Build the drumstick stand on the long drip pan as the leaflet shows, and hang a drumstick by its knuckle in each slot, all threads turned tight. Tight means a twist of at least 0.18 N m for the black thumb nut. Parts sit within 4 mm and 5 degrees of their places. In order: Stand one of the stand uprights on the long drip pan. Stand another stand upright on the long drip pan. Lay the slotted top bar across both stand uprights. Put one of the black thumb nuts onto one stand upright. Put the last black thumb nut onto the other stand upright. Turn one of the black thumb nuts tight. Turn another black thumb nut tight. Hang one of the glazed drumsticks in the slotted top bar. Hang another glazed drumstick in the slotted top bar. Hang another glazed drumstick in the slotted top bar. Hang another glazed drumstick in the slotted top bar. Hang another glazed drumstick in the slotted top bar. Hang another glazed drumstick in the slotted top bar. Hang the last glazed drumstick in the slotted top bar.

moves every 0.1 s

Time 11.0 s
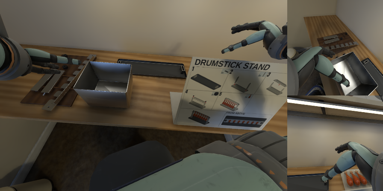C557 R574539333447563557548467581081t513490603i518589604m503590605e630571257 L448548302541566563590459484081t513510603i518411604m503411605e383521250 E481549

R499498498 L499499499
E510494
L500498498 E534481
L500498498 E559467
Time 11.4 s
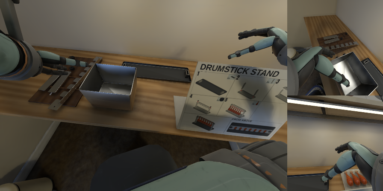C554 R582540327452563561555467577081t513490603i518589604m503590605e631572246 L454548305546566560588459477081t513510603i518411604m503411605e385522258 E485546

E572460
E562465
hold
hold
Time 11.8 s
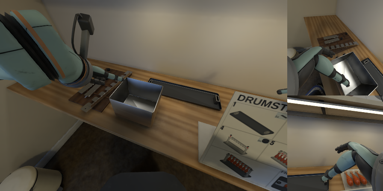C547 R603543303468563571571467562081t513490603i518589604m503590605e632574213 L473551312559566547580459457081t513510603i518411604m503411605e396525283 E499538

hold
hold
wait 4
Li499500500m500510501
Li497500500m500536490
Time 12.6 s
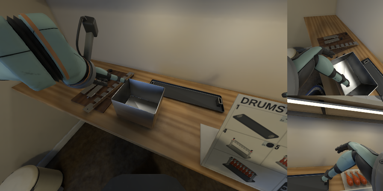C546 R604543301469563571572467561081t513490603i518589604m503590605e632574211 L474551312559566546580459456081t513510603i517411604m503416606e396525284 E500538

Li496500500m501550470
Li496500500m502539461
Lm502519469
Lm501505485
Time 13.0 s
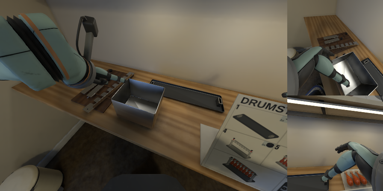C546 R604543301468563571572467561081t513490603i518589604m503590605e632574211 L474551312559566546580459456061t513510603i513412604m505462570e396525284 E500538

Lm500502494
Lm500501496
L499499499
L499499501500498498500
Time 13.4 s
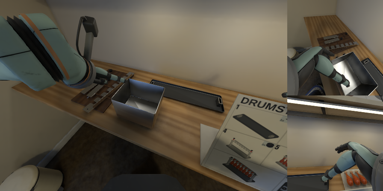C546 R604543301468563571572467561081t513490603i518589604m503590605e632574211 L474551312559566547580459456060t513511603i513412604m505464563e396525284 E500538

L498499504499494496500
L497499507499490493500
L496499510499485490500e502502502
L494499514498480488500e503504504
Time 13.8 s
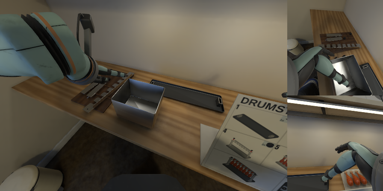C546 R604543301469563571572467561081t513490603i518589604m503590605e632574211 L473551316558561554581450469060t513511603i513412604m505464563e396525285 E500538

L492500517498476486500e503504504
L491501520498472483500e503504504
L488502522498467481500e504503504
L485504523499462480500e504504505
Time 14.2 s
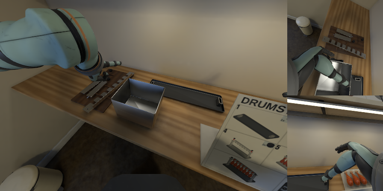C547 R604543301469563571572467561081t513490603i518589604m503590605e632574211 L468552327540549578568427510060t513511603i513412604m505464563e398526286 E500538

L482506524500458479500e506505506
L480509524501455479500e505505505
L477511523502452478500e505505505
L475513521504448478500e505505505
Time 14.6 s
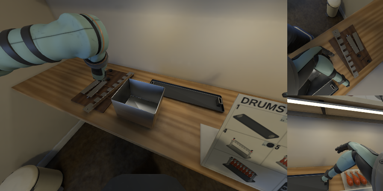C547 R604543301469563571572467561081t513490603i518589604m503590605e632574211 L459555337500542591528413540060t513511603i513412604m505464563e400528288 E500538

L473515519505445479500e507505506
L473516517507443481500e507505506
L472518514510441482500e506507506
L473520511512440483500e506508506
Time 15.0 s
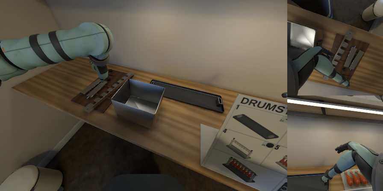C547 R604543301469563571572467561081t513490603i518589604m503590605e632574211 L443565345433542561462410521060t513511603i513412604m505464563e402531291 E500538

L475522510514440485500e506509506
R499498499 L476521509516440487500e507507506
L477521508518440490500e506507505
L478520508519441492500e506508505
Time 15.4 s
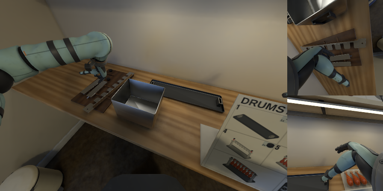C547 R604543301469563571572467561081t513490603i518589604m503590605e632574211 L432575348413549496457421457060t513511603i513412604m505464563e405534293 E500538

L479520509521443494500e506508505
L479519509523445496500e505506504
L480518509524448499500e505507504
L479516510524451501500e505508504
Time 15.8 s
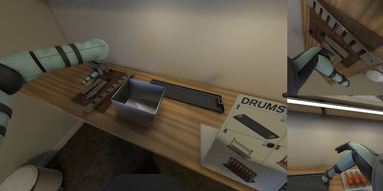C547 R604543301469563571572467561081t513490603i518589604m503590605e632574211 L425583350435560454502441419060t513511603i513412604m505464563e408536295 E500538

L479514510523454502500e505507503
L480512510523458503500e505507503
L480510509523462504500e504506503
L480508508521467505500e503504501
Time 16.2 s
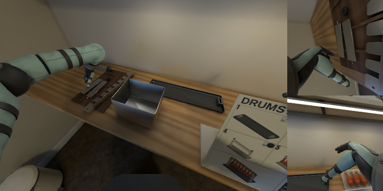C547 R604543301469563571572467561081t513490603i518589604m503590605e632575211 L416590355469578445564474427060t513511603i513412604m505464563e410539296 E500538

L481505507519471505500e504505503
L483504506517475505500e503504501
L485503505515479504500e503504502
L488501504512483504500e504504502
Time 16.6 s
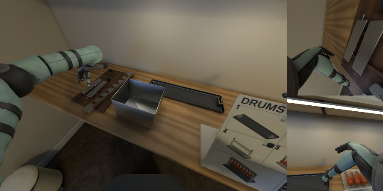C547 R604543301469563571572467561081t513490603i518589604m503590605e632575211 L410593359482588456587494452060t513511603i513412604m505464563e411540297 E500538

L491500502509488503500
L493500500506493502500
L496499499503497501500
L499499499501499501500
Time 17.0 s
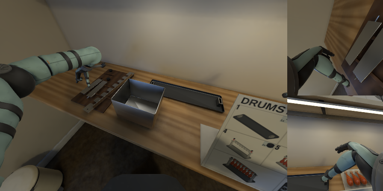C547 R604543301469563571572467561081t513490603i518589604m503590605e632575211 L408593360484591461592500461060t513511603i513412604m505464563e411541297 E500538

hold
hold
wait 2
L499498498
L498497497
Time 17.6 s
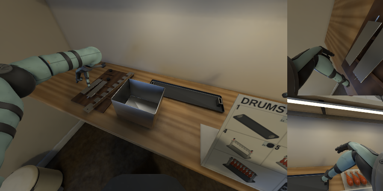C547 R604543301469563571572467561081t513490603i518589604m503590605e632575211 L408593359483591461592500460060t513511603i513412604m505464563e411541297 E500538

hold
hold
hold
R505494495 Lt500495501i500505501
R511488490 Lt500490501i500511501
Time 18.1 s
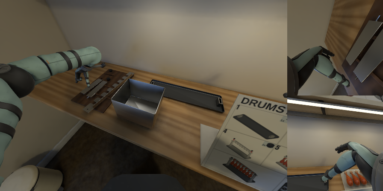C547 R605542301468563571572467561081t513490603i518589604m503590605e632575210 L408593359483591461592500460058t513510603i513414605m505464563e411540297 E500538

R520479483 Lt500488501i500512501
R527472477 Lt500487500i500509499
R527472477 Lt500492500i500504499
R523476480 Lt500488500i500508500m500500499
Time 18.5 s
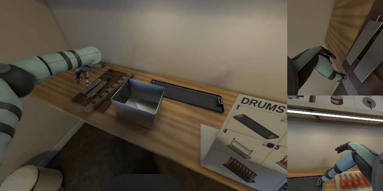C546 R616532292468563571572467561081t513490603i518589604m503590605e631573207 L407593359483591461592500461037t513495604i513427605m505464563e410540297 E500538

R515484487 Lt500497500i500502500
R508491493 Lt500492500i500508500
Lt500501500i500499500
Lm500500501
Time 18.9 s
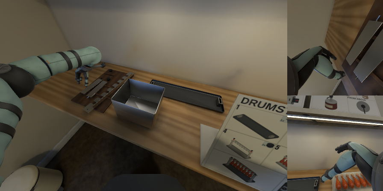C547 R620528289468563571572467561081t513490603i518589604m503590605e632571206 L407593359483591461592500461028t513489605i513432605m505464562e411540297 E500538

hold
hold
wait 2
R499497498
R498496498
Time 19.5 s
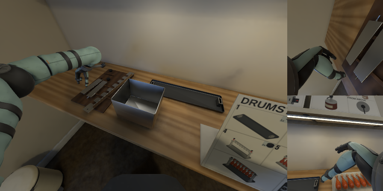C547 R620528289468563571572467561081t513490603i518589604m503590605e632571206 L407593359483591461592500460032t513491605i513430606m505464563e411540297 E500538

R498497498
hold
hold
hold
B508503497
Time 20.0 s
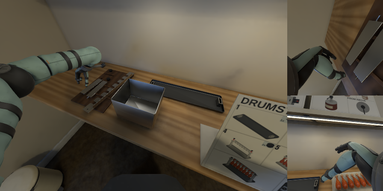C547 R620527289469563571572467561081t513490603i518589604m503590605e632571206 L407593359483591461592500460032t513491605i513430606m505464563e411540297 E500538

B521509493
B533514489
B536515487
B530512489
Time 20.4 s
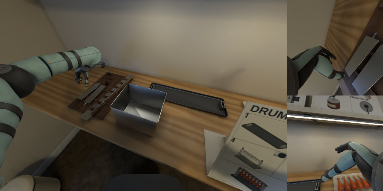C546 R620527289469563571572467561081t513490603i518589604m503590605e632571207 L407593360483591461592500461032t513491605i513430606m505464563e411541297 E500538

B517507495
hold
L504489488
hold
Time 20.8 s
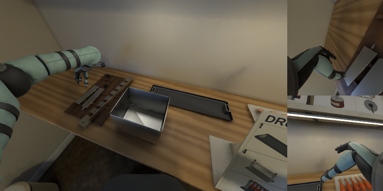C547 R620527287469563571572467561081t513490603i518589604m503590605e632571205 L407592358483591462592501460032t513491605i513430606m505464563e410540296 E500538

hold
hold
hold
hold
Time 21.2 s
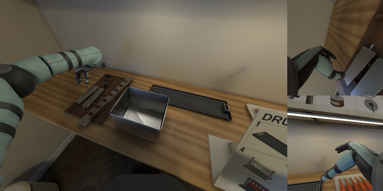C547 R620527289468563571572467561081t513490603i518589604m503590605e632571206 L408594359483590461592500461032t513491605i513430606m505464563e411541296 E500538

hold
hold
L501507496
L502519496500501500500
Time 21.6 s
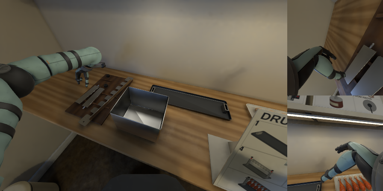C546 R620527289468563571572467561081t513490603i518589604m503590605e632571207 L408594359483591461592500460032t513491605i513430606m505464563e410541298 E500538

L502526495500502500500
L502528494
L501524495
L500518497t500497500i500502500
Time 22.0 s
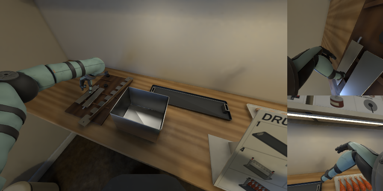C547 R620527289468563571572467561081t513490603i518589604m503590605e632571206 L409605357482590461591501459032t513491605i513430606m505464563e409546297 E500538

L499514498t500495500i500504500
L499511499i500504500
Lt500496500i500505500
L499500499t500501500i500505500
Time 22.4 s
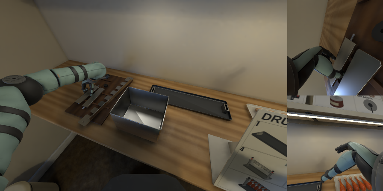C547 R620527289468563571572467561081t513490603i518589604m503590605e632571206 L409611357482590461591500459026t513488605i513434606m505464563e410549297 E500538

Li500505500
Li500506500
L500499499t500496499i500504499
Lt501487498i501511497m500500498
Lt501479496i502518495m500500497
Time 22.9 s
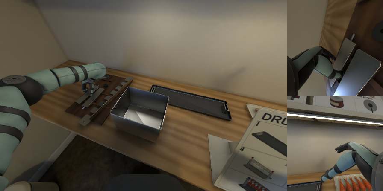C547 R620527289469563571572467561081t513490603i518589604m503590605e632571206 L409611357482591462591500459024t513487604i513439605m505464563e410549297 E500538

Lt502478495i503521494
Lt502477495m500500497
Li503521494m500500497
Li502521494
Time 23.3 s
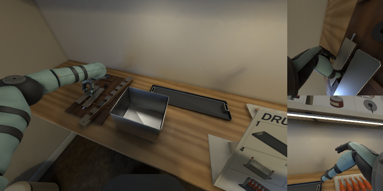C546 R620527289468563571572467561081t513490603i518589604m503590605e632571206 L409611357482591462591501459022t513486604i515439605m505464558e410549297 E500538

Lm500500497
hold
L499499500
Lm500500498
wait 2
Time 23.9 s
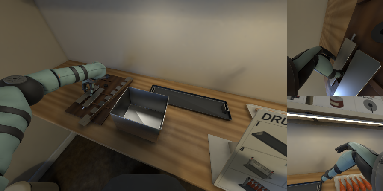C546 R620527289468563571572467561081t513490603i518589604m503590605e632571206 L409611357482591462591501459022t513486604i514440605m505463555e410550298 E500538

L499492499m500499498
L499484499
L500475498501501499500
L502470497501503498500
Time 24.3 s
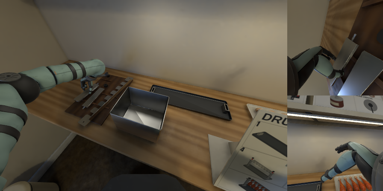C547 R620527289468563571572467561081t513490603i518589604m503590605e632571206 L409606357482591462591500458022t513486604i514439605m505463553e409546297 E500538

L507473497504505494500
L512480497507508490500
L514484497508510489500
L514486497509511488500
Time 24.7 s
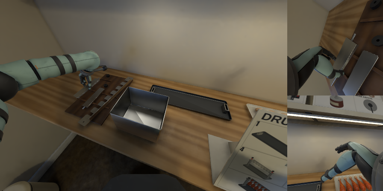C547 R620527289468563571572467561081t513490603i518589604m503590605e632571206 L413597357488595471586495450022t513486604i514439605m505463553e401540292 E500538

L514487497509511487500
L515487497509511487500
L515487497509512487500
L515488497509512487500
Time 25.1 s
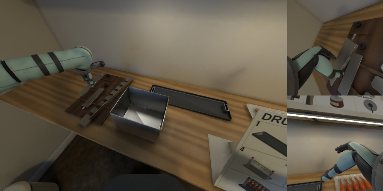C547 R620527289468563571572467561081t513490603i518589604m503590605e632571206 L421592357502599485574488434022t513486604i514439605m505463553e392538285 E500538

L515488497509511487500t503478495
L515488497509511487500
L515487498509511487500
L515488498509512488500
